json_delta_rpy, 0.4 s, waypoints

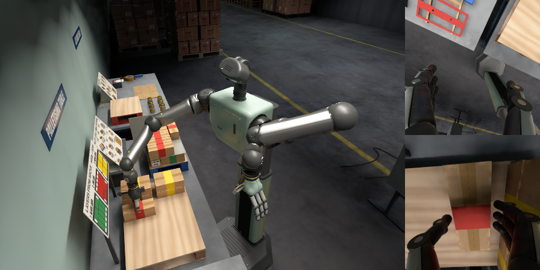R 598 -266 179, 0 0 -100, -34 -94 0, 79, tips 0 -49 145, 23 48 147, 0 47 146, -23 47 146. L 332 355 551, 0 0 -100, 0 -100 0, 126, tips 0 76 145, 23 -74 147, 0 -74 147, -23 -74 147. Base. Camera 896 834 1364, -49 -68 -55, -80 60 -3

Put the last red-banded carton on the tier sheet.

{"right": {"position": {"x": 0.0, "y": 0.6, "z": -24.8}, "rotation": {"roll": 0.0, "pitch": -0.2, "yaw": 0.0}, "thumb": {"thumb_x": 0.0, "thumb_y": 0.3, "thumb_z": 0.0}, "index": {"index_x": 0.0, "index_y": -0.5, "index_z": -0.4}, "middle": {"middle_x": 0.0, "middle_y": 0.4, "middle_z": 0.0}, "ring": {"ring_x": 0.0, "ring_y": 0.3, "ring_z": 0.0}}, "left": {"position": {"x": 0.2, "y": 0.1, "z": -0.1}, "rotation": {"roll": 0.1, "pitch": 0.0, "yaw": 0.0}}}
